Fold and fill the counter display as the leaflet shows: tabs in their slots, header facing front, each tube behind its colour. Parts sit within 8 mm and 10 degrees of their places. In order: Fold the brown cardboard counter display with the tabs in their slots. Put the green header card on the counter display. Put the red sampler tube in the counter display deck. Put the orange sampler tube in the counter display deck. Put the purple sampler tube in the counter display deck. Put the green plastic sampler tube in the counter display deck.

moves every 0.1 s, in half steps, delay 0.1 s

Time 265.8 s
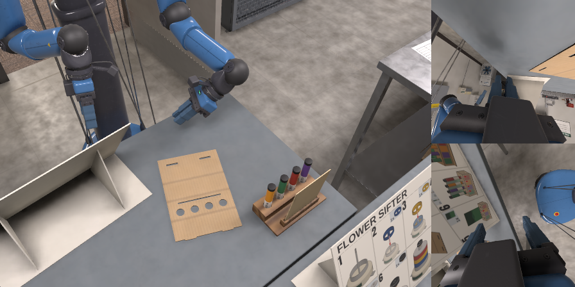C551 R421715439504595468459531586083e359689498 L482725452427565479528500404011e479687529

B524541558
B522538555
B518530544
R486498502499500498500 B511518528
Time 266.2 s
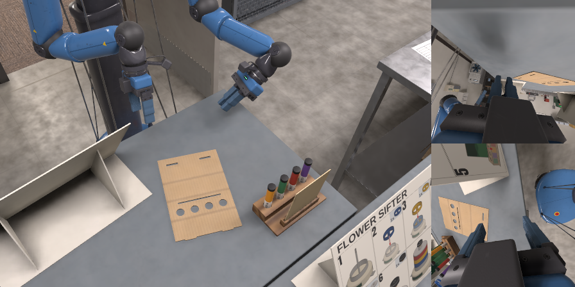C551 R461715445508595468444530577083e386689493 L518727468431564467544500410011e499687543

hold
hold
hold
hold
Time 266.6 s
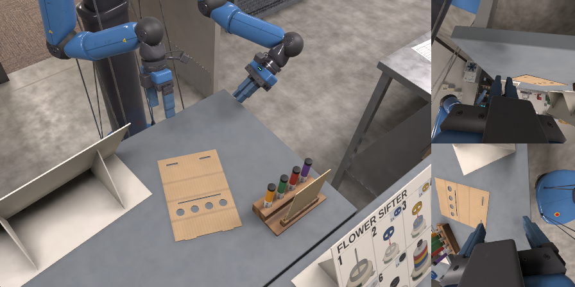C551 R469715449509594468441531574083e393689492 L525726474433564463548500412011e504687548

hold
hold
R503498503
hold
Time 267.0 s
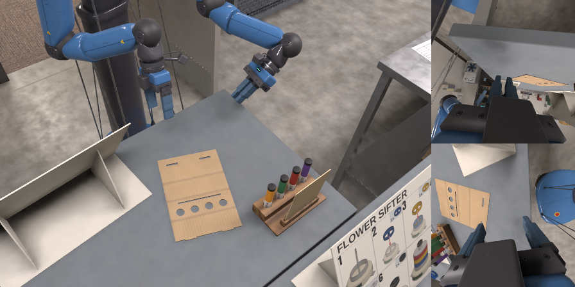C551 R469715448510594468441531574083e393689492 L525726474433564463548500412011e504687548

hold
L496498498
R505502493498496501497
R518508475495488504500
